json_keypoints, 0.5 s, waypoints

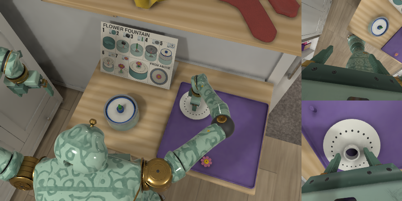R 510 -424 913, 0 0 -100, -95 31 0, 71. L 327 217 1367, 0 -1 -100, 2 -100 1, 110. Base. Camera -164 -280 2279, 45 6 -89, 3 -100 -6
{"right": {"points": [510.4, -423.6, 1033.2, 553.4, -438.0, 913.2, 467.0, -410.3, 913.2]}, "left": {"points": [326.2, 218.9, 1487.3, 327.7, 152.2, 1368.2, 325.5, 282.1, 1366.3]}, "base": [0.0, 0.0, 0.000]}

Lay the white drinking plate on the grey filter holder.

{"right": {"points": [510.8, -424.1, 1028.9, 537.8, -433.3, 908.9, 483.4, -415.9, 909.0]}, "left": {"points": [325.9, 219.0, 1487.3, 327.4, 152.3, 1368.3, 325.2, 282.2, 1366.4]}}
